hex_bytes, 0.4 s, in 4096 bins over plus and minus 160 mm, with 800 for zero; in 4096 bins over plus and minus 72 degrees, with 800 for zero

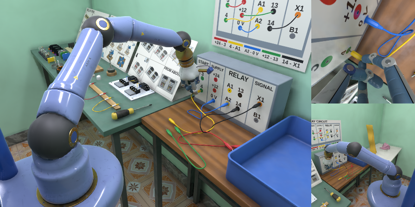R 160 498 955, 28 94 17, -79 33 -51, 13, tips 0 29 102, 7 1 142, -7 2 142. Base. Camera 582, -1 50 86, 100 2 0

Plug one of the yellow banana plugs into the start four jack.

8057BE801800800800E74800800800800800800800800800800800800
